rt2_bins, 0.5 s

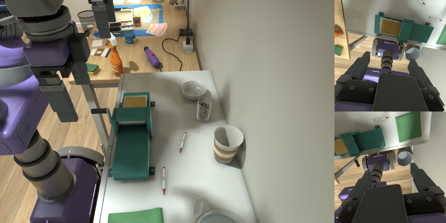R 412 -270 379, 0 0 -100, 0 -100 0, 94. L 429 29 382, 0 0 -100, 0 -100 0, 94. Camera 574 -595 647, 2 71 -70, 100 -4 -2

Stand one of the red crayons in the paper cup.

0 151 137 113 127 126 123 71 128 128 128 128 128 128 0
